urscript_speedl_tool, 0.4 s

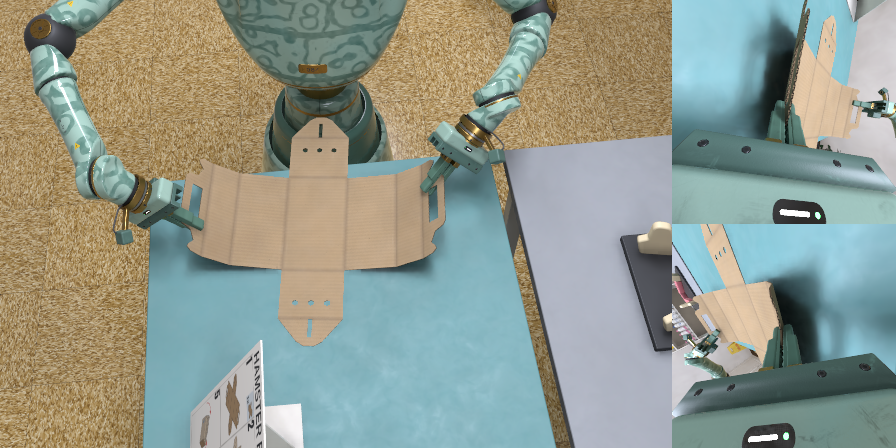R -319 1401 923, 69 72 -2, -72 69 3, 2. L 129 1402 1000, -61 63 -48, -73 -68 3, 2. Base. Camera 2285, -3 84 55, 100 4 0

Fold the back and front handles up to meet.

speedl(in_tool([-0.001, -0.068, -0.002, -0.47, 0.00, 0.01]), a=5) # right
rq_move(255) # right
speedl(in_tool([0.003, 0.070, -0.003, 0.40, 0.01, 0.22]), a=5) # left
rq_move(254) # left
set_base([0.000, 0.000, 0.000])
